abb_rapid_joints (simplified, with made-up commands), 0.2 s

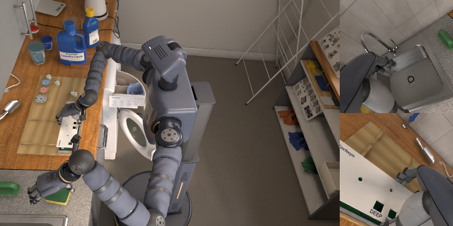R joints 65 47 -91 123 27 -84 89, 481 -164 65, 1 -4 -100, 99 -14 1, 81, tips 15 -1 125, 24 94 125, 7 95 126, -10 42 56, -22 42 51. L joints 81 72 -42 108 79 -98 29, 489 388 402, 0 0 -100, -100 0 0, 96, tips 15 12 123, 21 -106 124, 4 -106 125, -13 -107 122, -28 -104 102. Torso joints 826. Base. Camera 323 920 1431, -21 -62 -76, -98 17 13
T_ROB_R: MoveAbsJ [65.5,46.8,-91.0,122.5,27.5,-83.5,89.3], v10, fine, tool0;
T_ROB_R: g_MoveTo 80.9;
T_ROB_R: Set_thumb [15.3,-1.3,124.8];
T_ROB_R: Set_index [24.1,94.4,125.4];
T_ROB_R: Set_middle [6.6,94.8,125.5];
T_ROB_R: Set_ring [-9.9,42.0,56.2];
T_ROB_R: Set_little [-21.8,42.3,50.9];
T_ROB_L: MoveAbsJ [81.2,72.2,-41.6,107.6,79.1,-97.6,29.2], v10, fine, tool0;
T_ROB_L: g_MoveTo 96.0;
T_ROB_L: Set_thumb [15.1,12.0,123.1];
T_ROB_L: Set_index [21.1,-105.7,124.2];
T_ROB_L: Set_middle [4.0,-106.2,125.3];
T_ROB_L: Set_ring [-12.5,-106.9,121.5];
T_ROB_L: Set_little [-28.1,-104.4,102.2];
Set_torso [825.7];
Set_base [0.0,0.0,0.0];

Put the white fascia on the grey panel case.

T_ROB_R: MoveAbsJ [65.2,46.5,-91.1,122.7,27.3,-84.0,89.7], v20, fine, tool0;
T_ROB_R: g_MoveTo 66.0;
T_ROB_R: Set_thumb [15.2,15.5,125.9];
T_ROB_R: Set_index [23.6,84.8,126.3];
T_ROB_R: Set_middle [6.4,85.9,125.4];
T_ROB_R: Set_ring [-10.4,41.5,56.9];
T_ROB_R: Set_little [-21.0,41.5,51.3];
T_ROB_L: MoveAbsJ [81.2,72.3,-41.6,107.7,79.1,-97.5,29.2], v10, fine, tool0;
